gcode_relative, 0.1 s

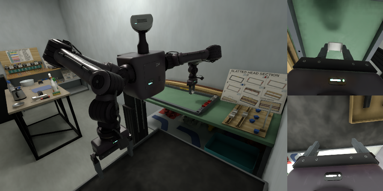R 387 -476 1042, 0 0 -100, 0 -100 0, 110. L 111 523 895, 0 0 -100, 1 -100 0, 46. Base. Camera 732 -625 1441, -69 60 -40, 68 72 -9

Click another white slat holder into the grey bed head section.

T2 G91 G1 X-30.0 Y0.6 Z0.0 A0.0 B0.0 C0.0 S36.3
